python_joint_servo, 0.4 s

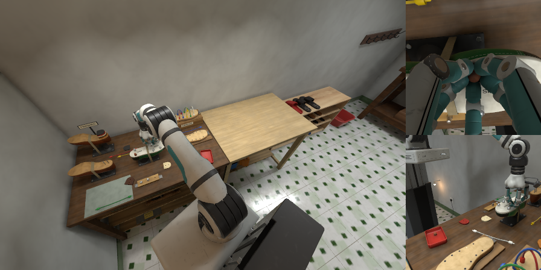R joints 5 69 58 0 53 164, 750 -55 130, 0 0 -100, -98 -18 0, 14, tips 0 -13 147, 13 -4 147, 9 13 147, -9 13 147, -13 -4 147. Torso joints 834. Base. Camera 1 134 978, 49 -45 -75, -68 -74 0
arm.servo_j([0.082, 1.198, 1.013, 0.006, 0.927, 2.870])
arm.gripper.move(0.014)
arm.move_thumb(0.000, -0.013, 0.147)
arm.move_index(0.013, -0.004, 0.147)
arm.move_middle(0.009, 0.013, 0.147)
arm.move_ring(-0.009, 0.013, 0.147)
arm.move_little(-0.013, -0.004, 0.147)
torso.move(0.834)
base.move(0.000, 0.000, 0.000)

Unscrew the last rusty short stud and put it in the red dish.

arm.servo_j([0.082, 1.205, 1.011, 0.004, 0.927, 2.127])
arm.gripper.move(0.007)
arm.move_thumb(0.000, 0.005, 0.134)
arm.move_index(-0.013, 0.004, 0.127)
arm.move_middle(-0.008, -0.011, 0.127)
arm.move_ring(0.010, -0.011, 0.126)
arm.move_little(0.012, 0.007, 0.127)
